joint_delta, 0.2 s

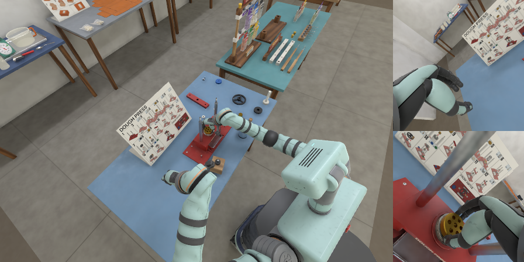R joints 81 18 -18 74 59 -110 59, 708 -59 111, 0 0 -100, 98 20 0, 43, tips 13 12 104, 18 68 105, 3 67 105. L joints 145 93 -81 109 137 -128 110, 498 310 382, 0 0 -100, -93 -37 0, 33, tips 12 -17 104, 17 -62 105, 4 -62 105. Torso joints 104. Base. Camera 283 378 1019, 43 -35 -83, -69 -73 -5

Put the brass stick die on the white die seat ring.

R497500499501498502500485t502520496i499486498m501491498 L500500500500500500500501t500500500i500500500m500499500 B500500500
